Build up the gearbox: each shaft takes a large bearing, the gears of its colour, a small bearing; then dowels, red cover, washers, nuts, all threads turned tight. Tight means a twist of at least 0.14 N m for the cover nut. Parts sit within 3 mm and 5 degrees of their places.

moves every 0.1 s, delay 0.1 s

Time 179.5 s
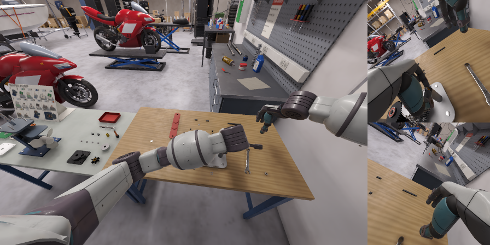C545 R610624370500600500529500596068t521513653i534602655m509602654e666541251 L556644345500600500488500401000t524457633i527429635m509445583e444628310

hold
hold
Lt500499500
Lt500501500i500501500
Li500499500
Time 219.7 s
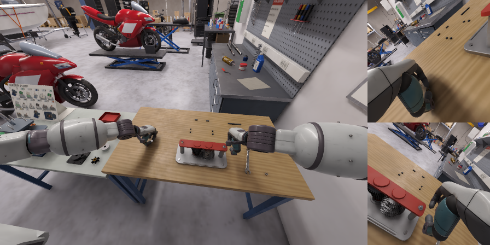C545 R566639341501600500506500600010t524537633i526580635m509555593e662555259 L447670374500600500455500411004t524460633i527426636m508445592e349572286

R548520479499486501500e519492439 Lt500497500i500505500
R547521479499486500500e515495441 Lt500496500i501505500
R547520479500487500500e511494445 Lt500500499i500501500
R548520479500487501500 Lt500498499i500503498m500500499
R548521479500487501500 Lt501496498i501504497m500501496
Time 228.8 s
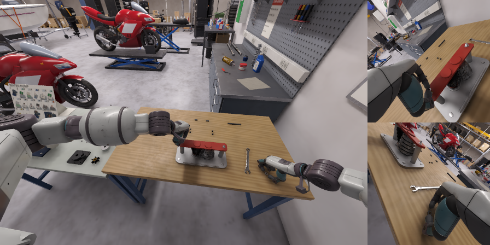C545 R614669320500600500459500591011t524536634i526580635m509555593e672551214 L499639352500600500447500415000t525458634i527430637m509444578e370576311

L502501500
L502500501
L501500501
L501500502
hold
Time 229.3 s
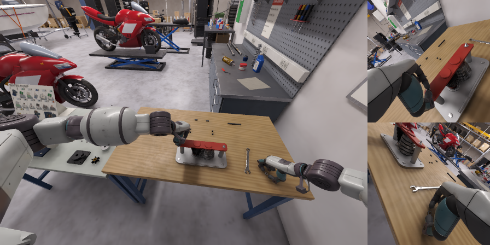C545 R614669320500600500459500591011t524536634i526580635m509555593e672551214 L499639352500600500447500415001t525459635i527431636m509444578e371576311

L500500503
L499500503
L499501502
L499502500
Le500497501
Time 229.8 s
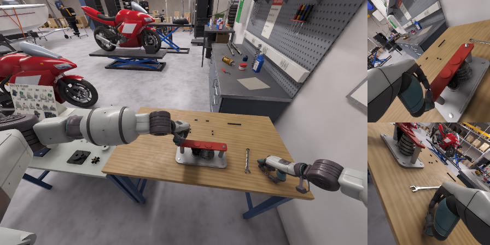C545 R614669320500600500459500591011t524536634i526580635m509555593e672551214 L499639353500600500447500415001t525459635i527432635m509444578e371576311

hold
hold
hold
Rt500501500i500497500
Rt500504500i500495500 Lt500493496i500503498
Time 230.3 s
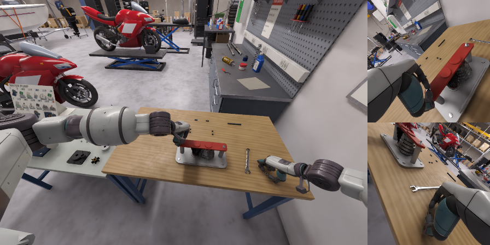C545 R614669320500600500459500591011t524536634i526580635m509555593e672551214 L499640353500600500447500415001t525459635i527432635m509444578e370575311

Ri500495500
Ri500495500 L500500500
Rt500503500i500495500
Ri500495500
Rt500504500i501495500
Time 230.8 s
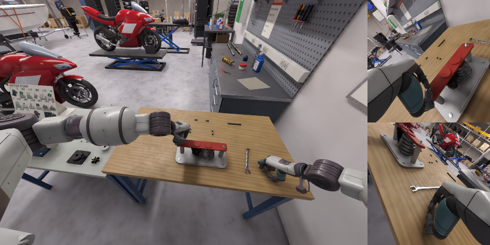C545 R614669320500600500459500591002t524541634i527572636m509555593e672551214 L499640352500600500447500415001t525459634i527431636m509444578e370575311

Rt500504500i501495500
Rt500500499i500499499
Rt500502498i500498498m500500499
Rt501503497i501497497m500499496
Rt501504498i501496498
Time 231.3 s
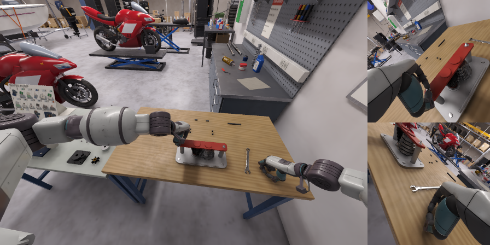C545 R614669320500600500459500591000t524542633i527570635m509555592e672551214 L499640352500600500447500415001t525459634i527431636m509444578e371575311

Rt501505498i501495498m500500496
Rm500500496
Rm500500496
hold
R500497500t501506498m500500496
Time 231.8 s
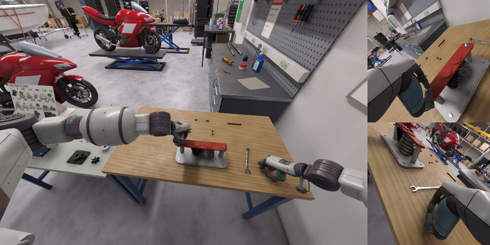C545 R614669320500600500459500591000t524542633i528569636m509554585e672551214 L499640352500600500447500415001t525459634i527431636m509444578e371575311

R499491501
R494484503500498500500m500500496
R489479505500494500500
R482478508499489500500m500501498
R477479512499484500500e500495517
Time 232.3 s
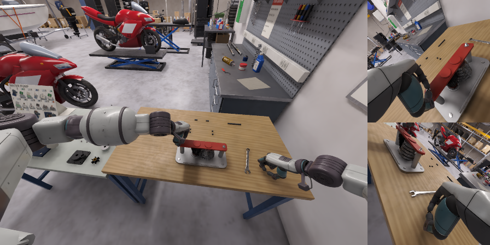C545 R611662321500600500455500589000t524542634i528570636m509554580e672550213 L499640353500600500447500415001t525459634i527431636m509444578e370575311

R472482513499481500500m500502498e499495526
R471484515500481500500
R470486513500481500500
R470485514500481501500
R470485514499480501500
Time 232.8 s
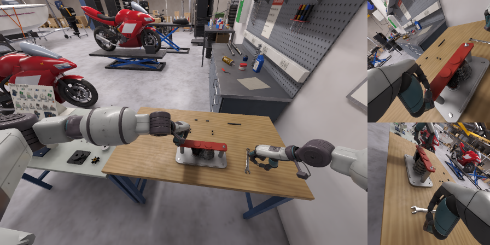C545 R597653328501600501429500571001t524542634i528570636m509556578e672549224 L499640352500600500447500415001t525458634i527431636m509444578e371575311

R471486514499481500500
R471485515500481500500
R470485514500481500500
R470485514499480501500e490496539
R471486514499481500500
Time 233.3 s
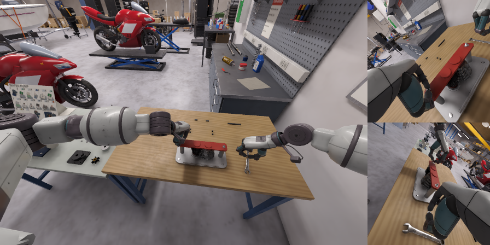C545 R582646335500600500410500543000t524542634i528570636m509556578e669548240 L499640353500600500447500415001t525458634i527431636m509444578e371575311

R471485515500481500500
R470486514500481500500
R471485514499481500500
R471486514499481500500
R471487514499481500500e481498539
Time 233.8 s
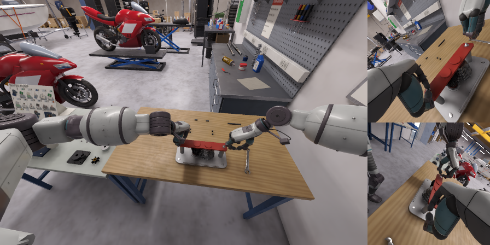C545 R568638341500600500401500511000t524542634i528570636m509556578e663547259 L499640352500600500447500415001t525458634i527431636m509444578e371575311

R470489514500481500500e479497539
R475494512500485500500
R481501509500491500500
R490505505
R496502502500499500500
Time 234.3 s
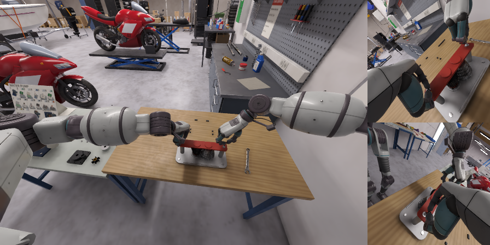C545 R556636347500600500401500486000t524542634i528570636m509556578e654548276 L499640353500600500447500415001t525458634i527431636m509444578e371575311

hold
hold
hold
R500503497 Lt501493496i501504498
R500504494
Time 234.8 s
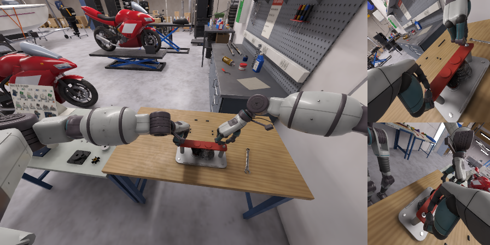C545 R555636347500600500401500486000t524542634i528570636m509556578e653548277 L499640353500600500447500415001t524458634i527431636m509444578e371575311

R500505494
R500504498
R500504500
R500504500
R500504500
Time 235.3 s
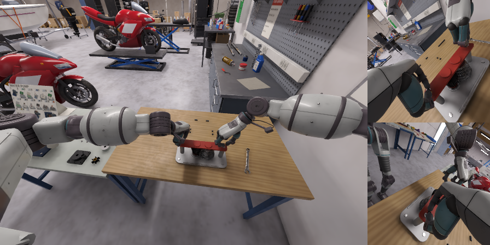C545 R555638346500600500401500486000t524542634i528570636m509556578e653549276 L499640353500600500447500415001t524458633i527430636m509444578e371575311

R501504500
hold
hold
R500500500
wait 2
R500502500t501507497i501492496m500499501 L500502501t501491496i501507497
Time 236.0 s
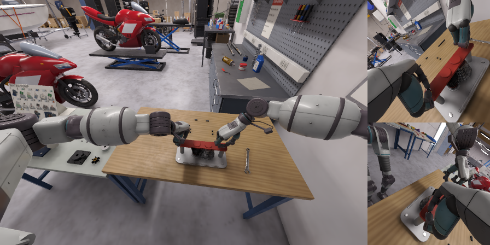C545 R555639346500600500401500486000t524542634i527570636m509556578e653550277 L499640353500600500447500415001t524458633i527430636m509444578e371575311

R500504500t501508496i501491495 L500504501t501490496i501508496
Rt502509496
R501502501500503500500i502490495 L501502501500503500500t501490495
R501502501500516500500e507493490 L501502501500516500500
R502502502500530500500 L502502500500531501500
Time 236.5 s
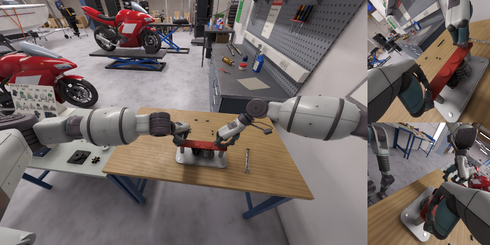C545 R555640346500600500401500489000t524542633i527570636m509555579e653550277 L499641353500600500445500417001t524458633i527431636m509444578e371576311

R502502502500537500500 L502502500499538501500
R503502502501535500500e511485482 L502502500499535500500
R503502502501531501500 L502501501499530499500
R503502501501529501500e507494487 L502501500500528499500e503479508
R503502501501529501500e508510484 L502501500500528500500
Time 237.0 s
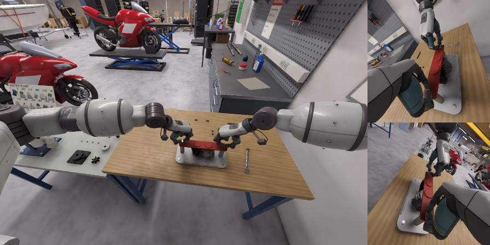C545 R555640346501600499410501544000t525542633i527569636m509555579e658543269 L500641352500600500409500460001t524458633i527431636m509444578e368567311

R502502501501529500500e509525482 L502501500500529500500
R503502501501530500500e508535481 L502501500499530500500
R503502501501530500500 L503501500499530500500
R503502502501524501500 L503501500499523500500e512509507
L502501500500512500500
